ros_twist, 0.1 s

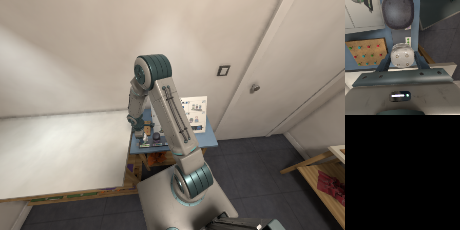R 461 118 100, 0 0 -100, -94 35 0, 65. Camera -6 116 817, 59 -29 -75, -44 -90 0

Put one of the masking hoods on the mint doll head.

twist: {linear: {x: 0.000, y: 0.000, z: 0.000}, angular: {x: 0.00, y: 0.00, z: 0.00}}
gripper: {position: 0.078}
